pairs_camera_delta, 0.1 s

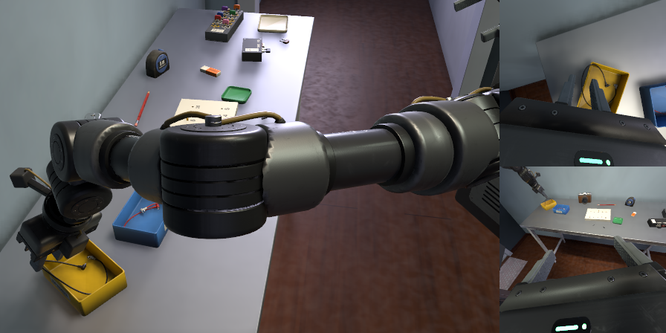R 457 -300 1071, -90 39 17, -17 -71 69, 110. L -327 147 849, -46 59 66, 59 -34 73, 28. Camera 729, 0 -79 -62

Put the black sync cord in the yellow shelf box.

R: position x=+0 y=+0 z=+0 | L: position x=-2 y=+3 z=+2 rotation rx=+0.0 ry=+0.0 rz=+0.0
